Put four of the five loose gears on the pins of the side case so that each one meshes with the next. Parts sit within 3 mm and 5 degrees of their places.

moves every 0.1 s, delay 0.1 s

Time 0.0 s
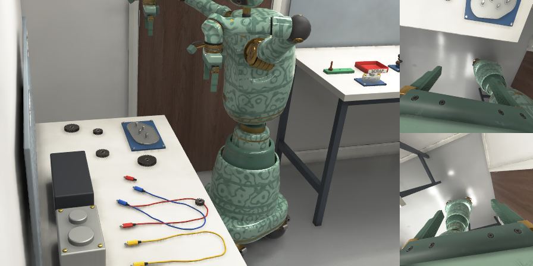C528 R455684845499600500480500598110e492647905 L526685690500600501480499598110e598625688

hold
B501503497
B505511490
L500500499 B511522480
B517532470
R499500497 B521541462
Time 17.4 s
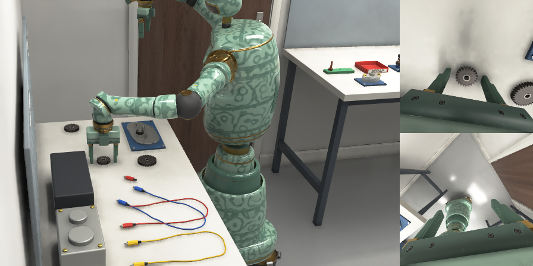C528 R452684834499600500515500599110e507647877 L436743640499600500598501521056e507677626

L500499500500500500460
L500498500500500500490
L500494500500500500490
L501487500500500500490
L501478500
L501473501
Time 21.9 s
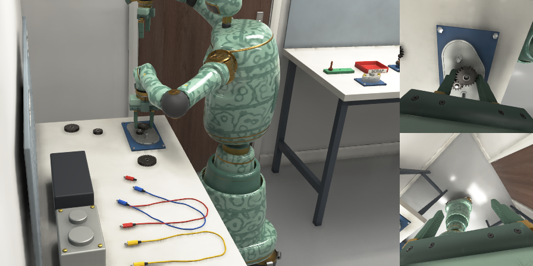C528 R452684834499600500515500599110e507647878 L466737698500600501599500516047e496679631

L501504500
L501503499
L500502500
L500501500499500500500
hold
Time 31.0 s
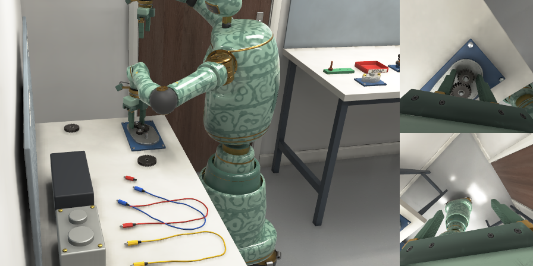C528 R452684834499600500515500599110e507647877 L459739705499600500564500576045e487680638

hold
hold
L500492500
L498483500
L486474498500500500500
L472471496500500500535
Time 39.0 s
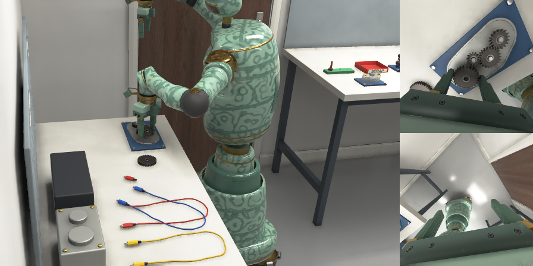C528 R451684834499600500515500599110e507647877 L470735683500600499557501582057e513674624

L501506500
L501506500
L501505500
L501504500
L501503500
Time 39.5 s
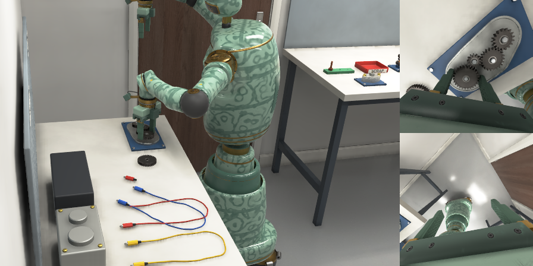C528 R451684834499600500515500599110e507647877 L470738683499600500557501582057e512675624

L501502500
hold
hold
L501500500500500500510
L501500500500500500507
hold
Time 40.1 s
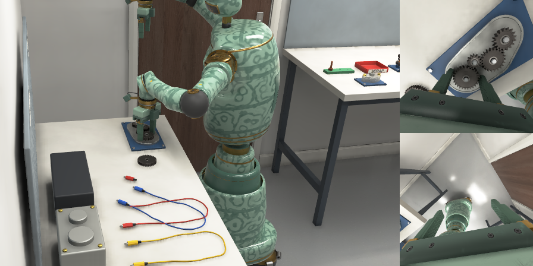C528 R451684834499600500515500599110e507647877 L470739683500600500557501582068e512675624

hold
hold
hold
L501492500
L501482500
L502467501
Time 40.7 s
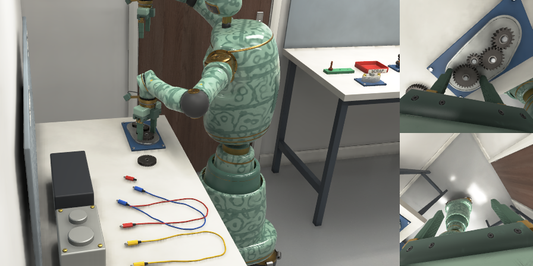C528 R451684834499600500515500599110e507647877 L470737683500600500557501582064e513675624

L504455502500500500526
L509453503
L514458503
L515470503
L513481503
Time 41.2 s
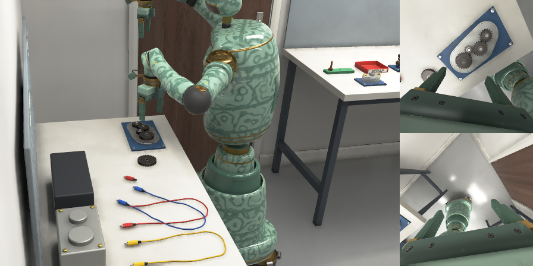C528 R452684834499600500515500599110e507647877 L475716684499600499557501582090e514671624

L508490502
L504495501
hold
L501499500
hold
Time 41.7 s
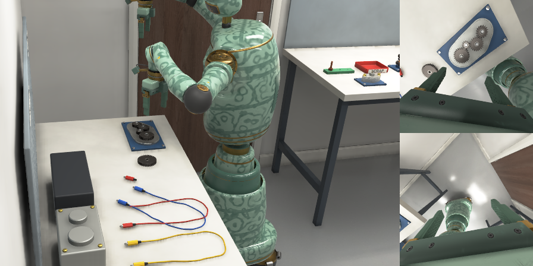C528 R452684834499600500515500599110e507647877 L477712684499600499557501582090e515671624

hold
hold
hold
hold
hold
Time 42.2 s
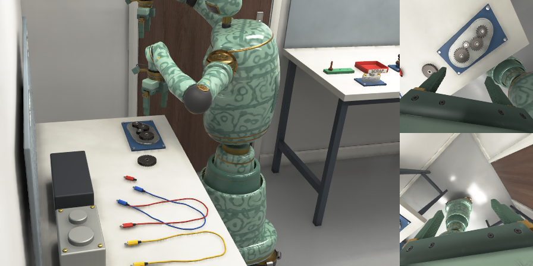C528 R452684834499600500515500599110e507647877 L477712684500600499557501582090e515671624

hold
hold
hold
hold
hold
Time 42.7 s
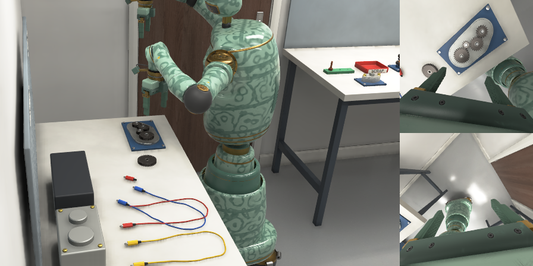C528 R452684834499600500515500599110e507647877 L477712684500600499557501582090e515671624

done
